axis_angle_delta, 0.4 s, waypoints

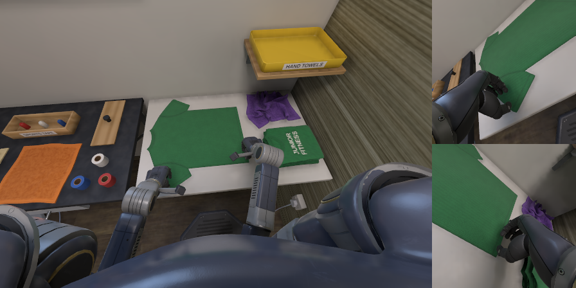R 401 -178 853, 0 0 -100, 100 0 0, 24, tips 15 30 123, 21 69 125, 4 70 125, -12 70 122, -27 72 110. L 307 174 852, 0 0 -100, -100 0 0, 25, tips 15 -29 123, 21 -68 125, 4 -71 125, -12 -70 122, -28 -72 110. Base. Head -6 60. Camera 97 -7 1497, 50 -5 -87, -11 -99 0

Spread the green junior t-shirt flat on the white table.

right position: -0.3 0.0 -3.6; rotation: 0.91 -0.33 -0.26 0.1; gripper: 3.0; thumb: 0.0 -0.6 0.1; index: 0.0 0.1 0.1; middle: 0.0 -0.1 0.1; ring: 0.0 0.0 0.0; little: 0.0 0.0 0.0
left position: -0.3 0.2 -3.6; rotation: 0.74 0.17 0.65 0.1; gripper: 3.0; thumb: 0.0 0.5 0.1; index: 0.0 -0.1 0.1; middle: 0.0 0.1 0.1; ring: 0.0 0.0 0.0; little: 0.0 0.0 0.0
base: 0.0 0.0 0.0
